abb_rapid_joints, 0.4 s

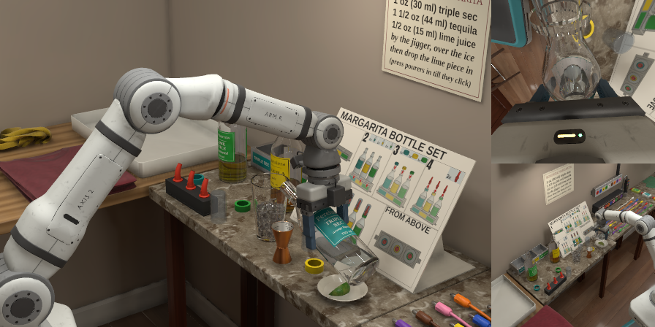R joints -6 35 79 -9 66 83, 676 31 121, 3 -14 -99, 96 29 -1, 77. Torso joints 398. Base. Camera 23 -1228 865, 33 86 -38, 93 -36 0
MoveAbsJ [-5.9,34.5,79.2,-9.0,65.7,82.8], vmax, fine, tool0;
g_MoveTo 77.5;
Set_torso [397.7];
Set_base [0.0,0.0,0.0];

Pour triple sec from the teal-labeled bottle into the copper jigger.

MoveAbsJ [-9.3,35.8,83.7,-24.8,60.7,98.3], vmax, fine, tool0;
g_MoveTo 67.5;
